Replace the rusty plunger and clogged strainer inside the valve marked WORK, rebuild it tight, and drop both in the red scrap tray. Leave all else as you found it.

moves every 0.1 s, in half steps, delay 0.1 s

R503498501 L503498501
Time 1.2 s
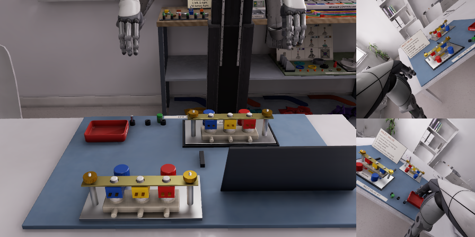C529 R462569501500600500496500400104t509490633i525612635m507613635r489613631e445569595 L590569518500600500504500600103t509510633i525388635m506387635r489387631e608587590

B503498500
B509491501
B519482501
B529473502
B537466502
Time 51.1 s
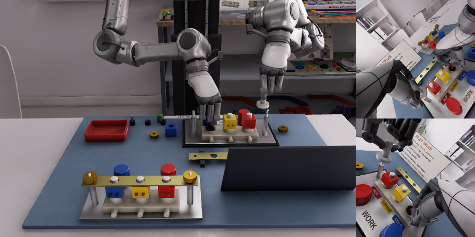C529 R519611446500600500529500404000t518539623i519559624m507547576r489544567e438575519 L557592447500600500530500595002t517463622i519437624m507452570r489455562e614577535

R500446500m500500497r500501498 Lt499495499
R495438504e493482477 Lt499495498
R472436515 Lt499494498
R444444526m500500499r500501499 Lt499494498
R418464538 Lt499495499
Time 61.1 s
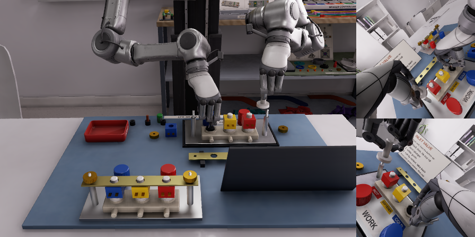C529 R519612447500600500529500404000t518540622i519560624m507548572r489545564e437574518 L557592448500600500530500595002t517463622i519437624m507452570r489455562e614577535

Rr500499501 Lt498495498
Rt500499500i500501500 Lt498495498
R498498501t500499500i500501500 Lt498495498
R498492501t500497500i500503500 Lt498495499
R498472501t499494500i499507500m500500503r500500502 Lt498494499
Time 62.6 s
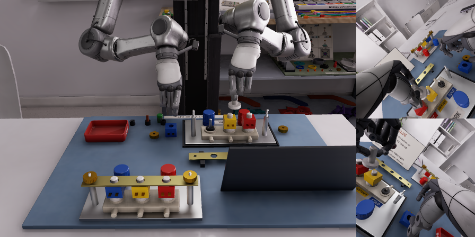C529 R493606452501600500502500400029t515520622i516582624m507547580r489543571e424575528 L534592447500600500530500595002t517463622i519437624m507452570r489455562e599579528

R489548504500504500500 L418514497t498494499
R498526501 L452528499t498495499
L484538502t498495499
L501528504t498494498
L503510503t498494498
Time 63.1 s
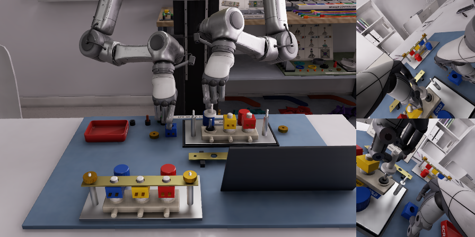C529 R490615452500600500499500400029t515520622i516582624m507547580r489543571e422578534 L520599446500600500530500595002t517463622i519437624m507452570r489455562e587580525

Lt498494498
Lt498494498
Lt498494498
Lt498494498
Lt498495498
L503498501t498495498
Lt498495498
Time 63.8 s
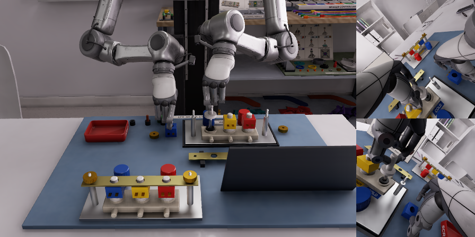C529 R490615453500600500499500400029t515520622i516582624m507547580r489543571e422578534 L520599446500600500530500595002t517463622i519437624m507452570r489455562e587581526

Lt498494499
Lt498494499
Lt498494499
R501508504t501504500i501496500 L499502503t498494497i501506497m500500499r500499499
R500524504500498500500t501507500i501493500 L499510503t498493497
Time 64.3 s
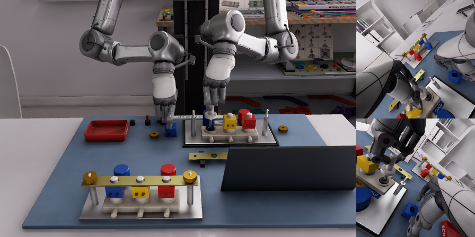C529 R490615452500600500499500400029t515520622i516582624m507547580r489543571e422578534 L520599446500600500530500595002t517463623i519437624m507452570r489455562e587581526

R500528504500496500500t502510500i501490500 L499518503t498493497m500499498r500499499
Rt502511500i501489500 L501520502t498494498r500500499
R501502502t502510500 L501524502t498494498
Rt500500499i501498499 L503528503t498494498r500500499
Rt500503498i501495497m500500497r500500497 L501530504t498494498
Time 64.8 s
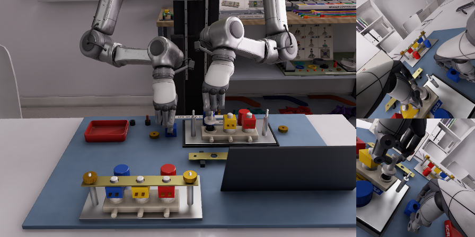C529 R490619453500600500501500400016t516528623i517574625m507547580r489543571e422578535 L520605446500600500530500595002t518463622i519437624m507451568r489454561e587582528

Rt500503498i501494496 L501526502t498494498
R501488502t501506499i501493498m500500497r500500497 L501518502t498494498
R501468502m500500497r500500497 Lt498494498
R497442499498496501500m500500497r500500497 Lt498494498
R492418497500490500500t500506499m500500497r500500497e477474468 Lt498494498
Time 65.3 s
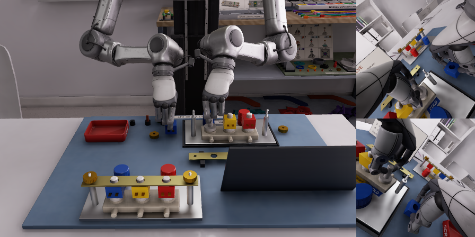C529 R490616453500600500501500400017t516527622i518573624m507547575r489543567e422578535 L520610446500600500530500595002t518463622i519437624m507451568r489454560e588583530

R479408489501480502500t500506499m500500497r500501497e456460459 Lt498494498
R467410481500468500500e439446457 Lt497494498
R464426479500464500500m500500497r500501497 Lt497494498
R473446485500472500500 Lt497494498
R484466491500482500500m500500497r500501498 Lt497494498
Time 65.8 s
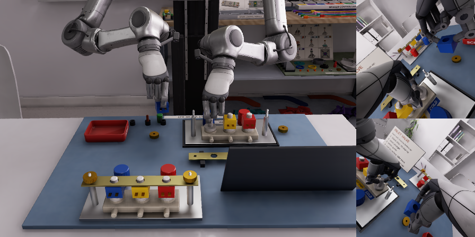C529 R483596449500600500524500403017t516527622i518573624m507547571r489544562e410568527 L520610446500600500530500595002t518463622i519437624m507451568r489454560e588583530

R493486498 Lt497494498
Rm500501498r499501499 Lt497494498
Lt497494498
R501498502500500500500 Lt497494498
Lt499497499i501503499
L501500502t500499500i500501500
Lt500501500i500499500
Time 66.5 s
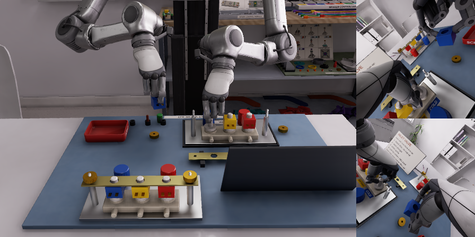C529 R482593448500600500529500404018t516527622i518573624m507548568r488546561e406564525 L520609446500600500530500595002t517463622i519437624m507451568r489454560e588583530

hold
Lt500501500i500499500
L501496502t500501500i500499500e506496493
L501478502t499505500i499494500m500500501r500500501
L501448502t499507500i499492500m500501505r500502505
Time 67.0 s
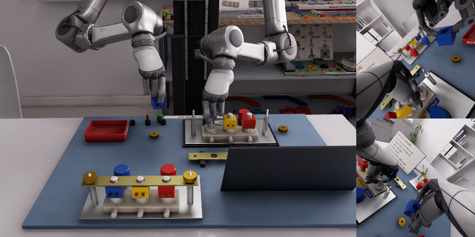C529 R482593448500600500529500404018t516527622i518573624m507548568r488546561e406564525 L520610446500600500530500595005t517465622i519435624m507451568r489454560e588583530

L518434502t499505500i499494500m500501506r500503507
L548442503m500500506r500503507
R515496501500502500500 L581464505m500500506r500501506
R538496498500508500500 L603484505m500501506r500500504
R566498498500514500500 L613496504
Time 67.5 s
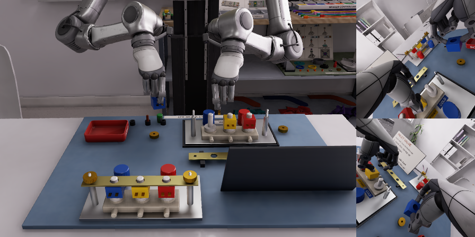C529 R482593448500600500528500404018t516527622i518573624m507548568r488546561e407564525 L528597447500600500530500595014t516471622i518428624m507452575r489457568e594581528

R592500499501520502500 L615500505
R606498498499524503500 L602498504r500500501e577482528
R613496497498526501500 L579498504
R604502498498524501500e612512468 L548498503
R592510499500522500500e599508474 L520498503
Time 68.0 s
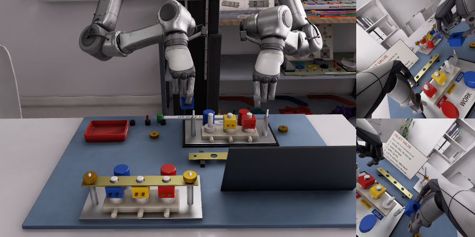C529 R505593447500600500511500401018t516527622i518573624m507548568r488546561e431571517 L555597447500600500530500595014t516471622i518428624m507453579r489457571e613577536

R566530500500516500500e569508490
R532562500e530514512
R505574502e500516523
R495564504e493514522
R495540504e494508513
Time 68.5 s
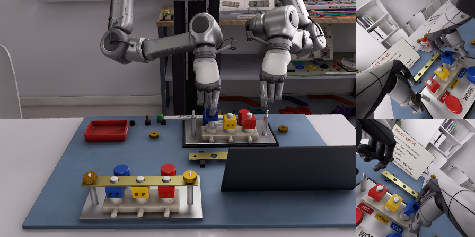C529 R520604446499600501499501400018t516527622i518573624m507548568r488546561e446574516 L557597447500600500530500595014t516471622i518428624m507453579r489457571e615577537

R496516501
R498502501
hold
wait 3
L496498501
hold
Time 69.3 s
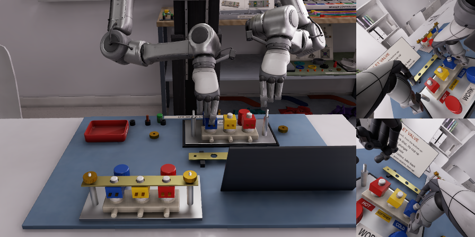C529 R519609446500600500499500400018t516527622i518573624m507548568r488546561e445575518 L557597447500600500530500595014t516471622i518428624m507453579r489457571e615577537

hold
hold
R499500503t501503499i500497499 L499498503t501496500i501504500
Rt500501500i500499500 Lt501495500i501506500
Rt500499500i500501500 Lt501495500
Rt500499500 Lt501495500i500505500
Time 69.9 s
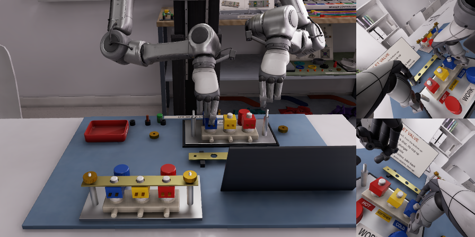C529 R519609447500600500499500400018t516527622i518573624m507548568r488546561e445575518 L557597447500600500530500595009t517468622i518431624m507453579r489457571e615577537

Rt500499500i500501500 Lt500497499i500504498r500500499
R498492501t500498500i500501500 L497498503t500499500i500502500r501500500
R499474503t499495500i499506500m500500501r500500501 L493500509500502500500t500499500r501500500
R500458504500498500500t499493500i499507500m500499506r500498505 L489500517500506500500r500500501
R499452515500484500500t499495500r501499506 L484502530500508500500r499500500
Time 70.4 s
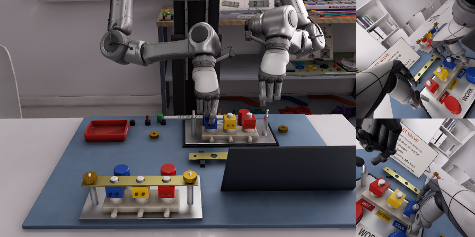C529 R519608447500600500500500400022t515524622i517576624m507548568r488546561e445575517 L556597448500600500530500595003t517464622i519436624m507453579r490457571e615577537

R499454530499466498500m500500507r501499506 L479504540500510500500
R498470544499448498500m500500506r500499506e438484494 L471506548500512500500
R497488553500440500500m500500505e428480496 L470510550500512500500
R498500556500434500500m500499504e426474496 L471522548500512500500
R499506554502436499500m500500502r500500501 L476532539500510500500
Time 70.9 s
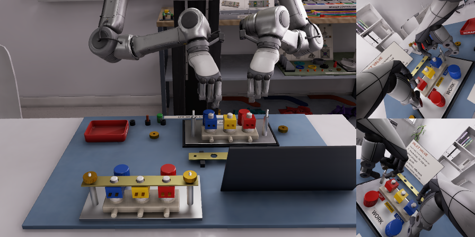C529 R519599455500600500532500405030t515519622i517582624m507547578r489543570e434572516 L551599458500600500539500592002t517463622i519436624m507453579r489457571e615579543

R500528545502450499500 L485540527500508500500
R499550530502466499500 L491542516
R500562517502482499500 L497534508
R500556504 L499524503
R501546502 L498516501
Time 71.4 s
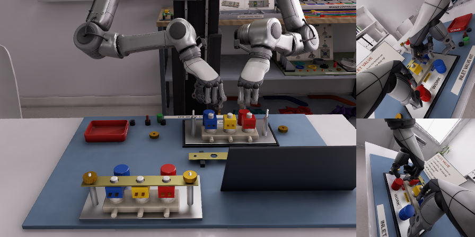C529 R519608464499600500565500424030t515519622i517582624m507547580r489543571e423569518 L547608464500600500544500590002t517463622i519436624m507453579r489457571e615581550

R499536503499500498500 L501516502
R499520503 L501516502
L500516504
hold
L500514504i500499501m499500501
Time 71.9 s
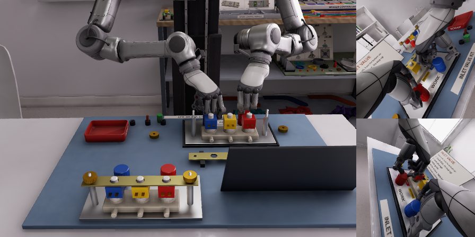C529 R519616464500600500565500424030t515519622i517582624m507547580r489543571e423571521 L547611463500600499544501590002t517463622i519437623m507453579r489457571e614582551

hold
Lt500497500i500502500m500500499r500500499
Rt500501500 Lt500495499i500504499m500500496r500500497
Rt501505500i500496499 Lt500495499
Rt501508500i500493500 Lm500500496r500500497
Rt502510500i501490500 Lm500500497r500500497
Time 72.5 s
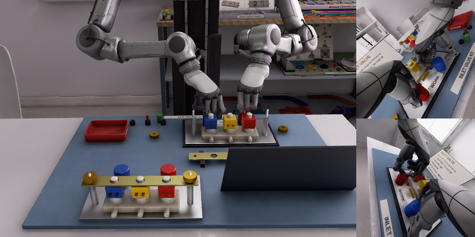C529 R519616464500600500565500424026t515522622i517580623m507547580r489543571e423571521 L547612463499600499544501590000t518460620i519439621m507453576r489457569e614582551

Rt502510500i502489500
Rt502510500i501498500 Li500501501m500500497r500499497
Rt500504498i501494497
Rt501514495i503483492m500500497r500501497 Lm500500497r500499497
Rt502523490i505473486r500500497 Lm500500497r500499497
Rt502526490i505472485m500500496r500500497
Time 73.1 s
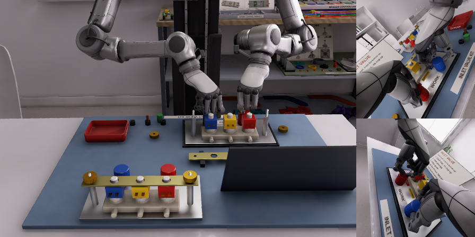C529 R519616464500600500565500424016t516529622i518574624m507547580r489543570e423571521 L547612463500600499544501590000t518460620i520440621m507453572r489456564e614582551

Rt502527490i504471486m500500497r500500497 Lm500499497r500499498
R501492504t503527490i503472486m500500497r500500497
R501488502t503527490m500500497r500500497
R501484502t503527490m500500497r500501497
R501480502t503527489m500500497r500501497
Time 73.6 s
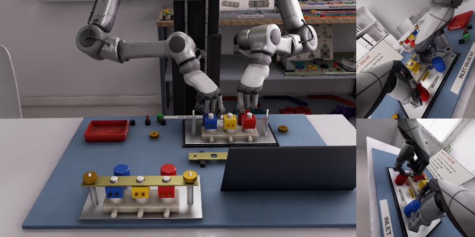C529 R519616464500600500565500424014t516530622i518573624m507547574r489544565e423571521 L547612463500600500544501590000t518460620i520441621m507452568r489454561e614582551

R501478502t503527489m500500497r500501497 Lm500499500r500499499
R499486503t503527489m500500497
R498486501t503527490m500500497r500501498
R500482500t503527490m500501498
R500472500t503527490m500501498r500502499
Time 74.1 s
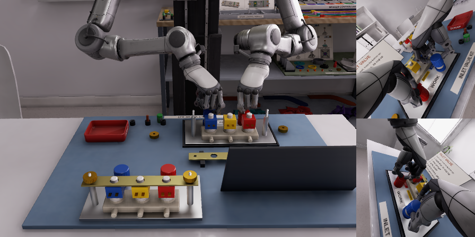C529 R519612464500600500565500424014t516530622i518573624m507547569r489545561e423570520 L547612463500600499544501590000t518459620i520441621m507451568r489453560e614582551

R500462500t503527489
R501454502t503527489
R499458503t503527489e496482478
R498472501t503527489
R500488500t503527489
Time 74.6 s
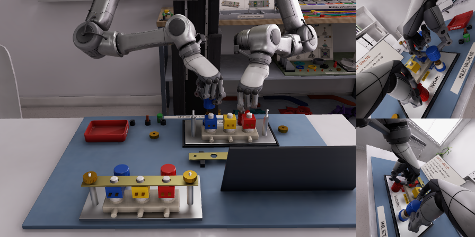C529 R519603464500600500565500424015t516530622i518573624m507548568r489547560e422568517 L547612463500600499544501590000t518459620i520441621m507451568r489453560e614582551

Rt503527489
Rt503527489
R495500504t503527489 L500506504m500500501r500500501
R476500511t503527489 L500490504t499502501i499496502m500501503r500501503
R453500522t503527490 L497470503t498509502i498490503m500500505r500503507
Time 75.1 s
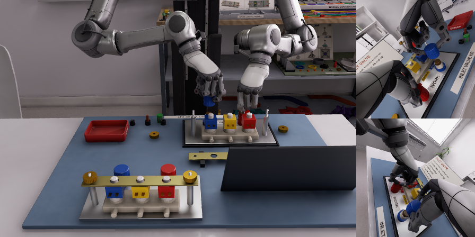C529 R519601464500600500565500424015t516530622i518573624m507548568r489547560e422567516 L547612463500600500544501590000t518459620i520441621m507451568r489453560e614582551

R424498536t503527490 L477458502500504500500t498513502i498487502m500501510r500502507
R404498546t503527489 L456460502500508500500t498511501i498489501m500501508r500501506
R393500545t503527489 L432476503500510500500i499494500m500501507r500501505
R392500542t503527489 L422490502499512498500
R392500531t503527489 L419498501500512500500
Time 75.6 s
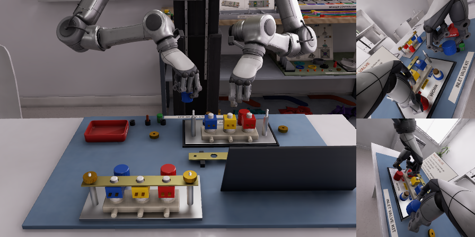C529 R500601473500600500565499424015t516530622i518573624m507548568r489547560e404564528 L539605464500600500548500588015t516472622i517426624m507453579r489456569e610582545

R390502525t503527489e405438560 L422500502500512500500
R389502517t503527489 L434512502500510500500
R388500511t503527489 L449522502498510501500
R388500509t503527489 L471532503
R392500509t503527489 L493536503
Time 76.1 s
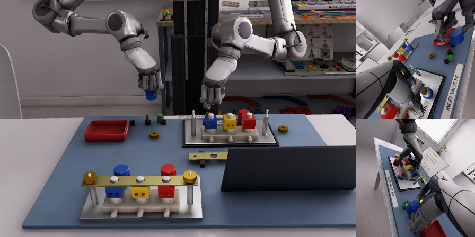C529 R471602478500600500565500424015t516530622i518573624m507548568r489547560e380549545 L521607464500600500556500583016t516472622i517426623m507453580r489457571e599584538

R413500508t503527489 L503534501
R438500507t503527489 L503528501
R468498501t503527489 L503516501
R490500502t503527489
Rt503527489
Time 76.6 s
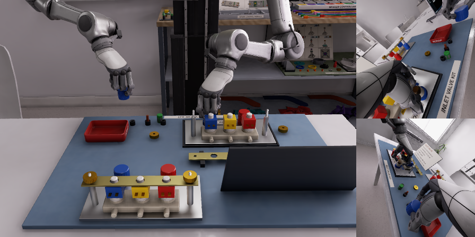C529 R451602480500600500565500424015t516530622i518573624m507548568r489547560e369533555 L520615464500600500557500582017t516472622i517426623m507453580r489457571e598585541

Rt503527489
Rt503527489
Rt504527489
Rt504527489
Rt504527489 L505500502
Rt504527489
Rt504527489 L503498501
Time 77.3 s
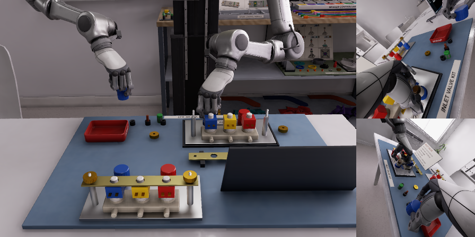C529 R451602479500600500565500424015t516530622i518573624m507548568r489547560e369533555 L520615464500600499557500582017t516472622i517426623m507453580r489457571e598585541

Rt504527489
R503498501t504527489
Rt504527489 Lt500497500i500503500
Rt504527489 Lt501495500i501505500
Rt504527489
Rt504527489 Lt501495500i501505500
Rt504527489 Lt501495500i500505500
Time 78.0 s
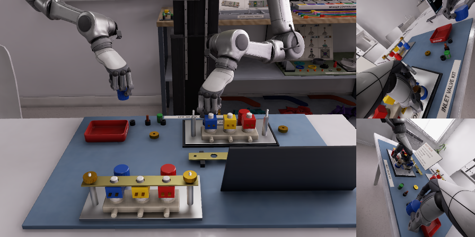C529 R451602479500600500565500424015t516530622i518573624m507548568r489547560e369533554 L520615464500600499557500582011t517468622i518430624m507453580r489457571e599585541

Rt504527489 Li500505500
Rt504527489 Lt500499500i500501500
Rt504527489 Lt500498499i501503498m500500499r500499499
Rt504527489 Lt500496498i501505497m500500496r500500497
Rt504527489
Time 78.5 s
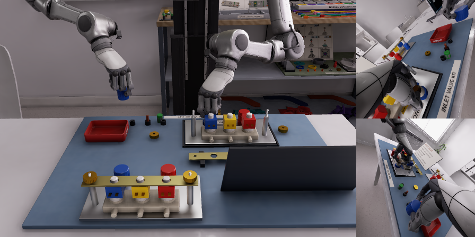C529 R451602479500600500565500424015t516530622i518573624m507548568r489547560e369533554 L520615464500600499557500582006t517465622i518433624m507453580r489457571e599584541

Rt504527489 L501490502t500495499m500500496r500500497
Rt504527489 L501474502t500495499m500500497r500500497
Rt504527489 L503458501t500496499i501504499m500500497r500500497
Rt504527489 L503448501t500496499m500500497r500499497
Rt504527489 L497436497
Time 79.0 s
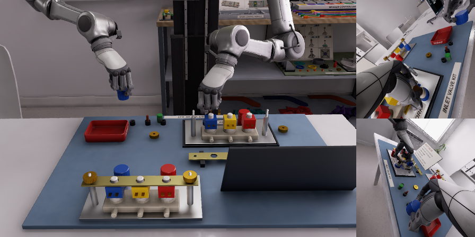C529 R451602479500600500565500424015t516530622i518573624m507548568r489547560e369533554 L520610464500600499557501582005t517464622i519433623m507453574r489457566e598584540

Rt504527489 L487422488502498499500t500496499m500500497r500499498
Rt504527489 L467428470502494499500
Rt504527489 L443456451500490500500t500496499m500499498r500499498
Rt504527489 L427482438500488500500e440472422
Rt504527489 L423492433500488500500e461452406
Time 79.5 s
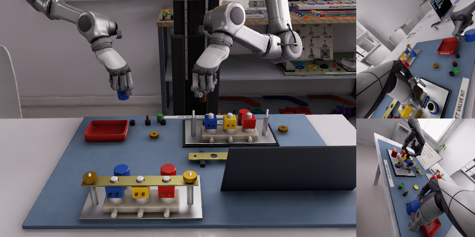C529 R451602479500600500565500424015t516530622i518573624m507548568r489547560e369533554 L513595458500600500554500584005t517464622i519433623m507453570r489455563e590581528

Rt504527489 L430510435500488500500e472448410
R503498503t504527489 L437536443498488501500e478452427
Rt504527489 L452562459498492501500e490462446
L470578473498494501500e493482475
L488582485499496503500e491504504
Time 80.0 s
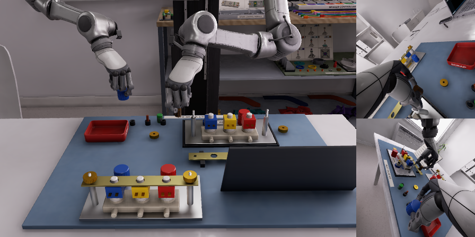C529 R451602479500600500565500424015t516530622i518573624m507548568r489547560e369533555 L496601442501600501546499589005t517464622i519433623m507452570r489455562e582570508

L496574495e491514516
L503560501
L503546503
L503528503
L501512504
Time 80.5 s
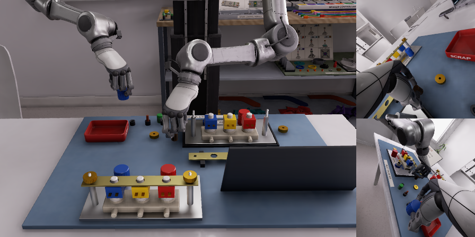C529 R451602480500600500565500424015t516530622i518573624m507548568r489547560e369533555 L494618440500600501544499590005t517464622i519433623m507452570r489455562e580571510

hold
hold
hold
L503500501t500498499i500502499
Lt500499500i500501500
Lt500501500i500499500
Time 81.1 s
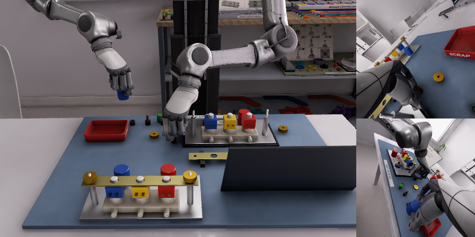C529 R451602479500600500565500424015t516530622i518573624m507548568r489547560e369533555 L494620440500600500544500590005t517464622i519433623m507452570r489455562e580572510

Lt500501500
Lt500501500i500499500
L501492502t500501500i500498500
L501476502t499506500i499495500
L500462506t499507500i499494500m500501505r500501504
L490464534m500501507r500501506
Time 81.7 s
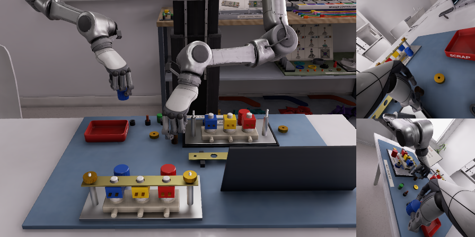C529 R451602479500600500565500424015t516530622i518573624m507548568r489547560e369533555 L493617440500600500544500590012t517469622i518429623m507452570r489455562e580572510

L476476565m500501508r500501506
L465490588r500501505e486522531
L463496598m500500503
L465500597r500501502
L465500593
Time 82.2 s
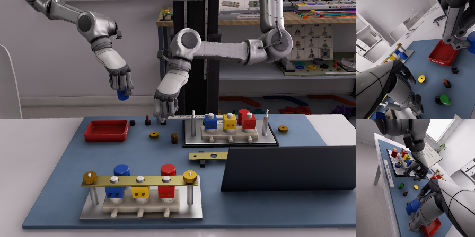C529 R451602480500600500565500424015t516530622i518573624m507548568r489547560e369533555 L486613459500600500544500590017t516473622i518426624m507453579r489457570e578576516

L473508570m500500501r500500501
L483514545
L493512522
hold
hold
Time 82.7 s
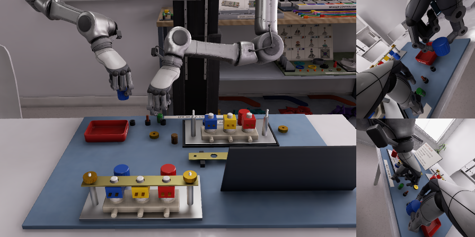C529 R451602479500600500565500424015t516530622i518573624m507548568r489547560e369533554 L481615472500600500544500590017t516473622i518426624m507453580r489457571e574581524

hold
hold
L503516501t500499500i500502500e504498499
L503530503t501495500i500505500e505500502
L503524503
Li501505500
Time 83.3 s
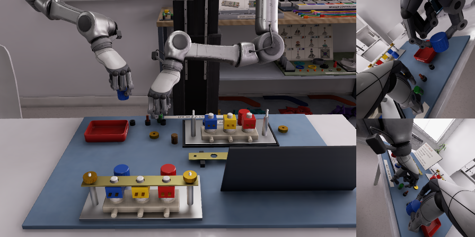C529 R451602479500600500565500424015t516530622i518573624m507548568r489547560e369533554 L481619472500600500544500590013t516471622i518429624m507453580r489457571e575581525

Lt501496500i501505500
Lt501496500i501505500
Lt500496500i500505500
Lt500501500i500501500
Lt500498499i500503498m500500499r500500499
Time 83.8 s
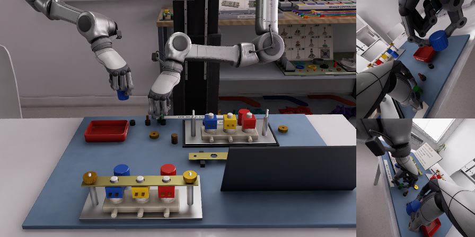C529 R451602479500600500565500424015t516530622i518573624m507548568r489547560e369533554 L481620472500600500544500590006t517466622i518434624m507453580r489457571e575581525

Lt500496498i501505497m500500496r500500497
L501484502t500495499
L501468502t500495499m500500496r500500497
L501454502t500495499m500500497r500500497
L506448500t500495499m500500497r500500497
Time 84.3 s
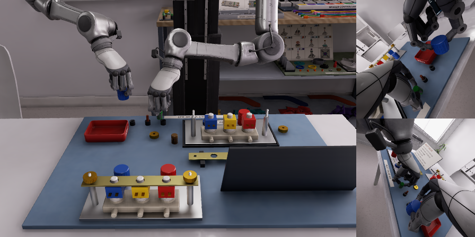C529 R451602479500600500565500424015t516530622i518573624m507548568r489547560e369533554 L481616472500600500544500590005t517466622i519435623m507453576r489457568e575581524

L526440496500502500500t500496499m500500497r500499497
L548432492500506500500e539486474
L568430487500508500500t500496499i500504499m500500497r500499497e558482471
L580434484500508500500e565480475
L588450483500510500500
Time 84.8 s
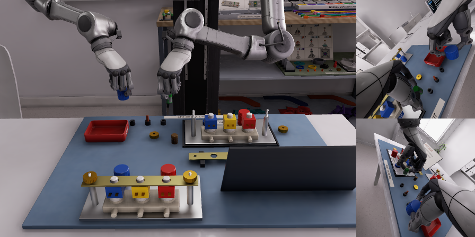C529 R451602479500600500565500424015t516530622i518573624m507548568r489547560e369533554 L491600470500600500547500588005t517466622i518435623m507453571r489455563e582578520

L594468483500512500500t500496499m500499499r500499499
L602486480499512498500
L598500482500510500500
L578528485502508499500
L552554491502506499500
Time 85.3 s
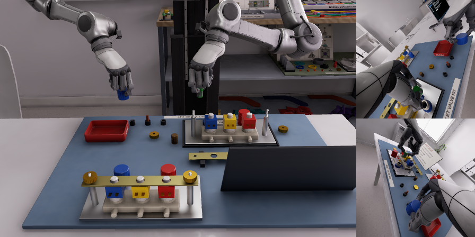C529 R451602479500600500565500424015t516530622i518573624m507548568r489547560e369533555 L515595465499600499556501583006t517466622i518435624m507452570r489454562e604573520

L526558496
L511548500
L503534501
L501528502
L501516502
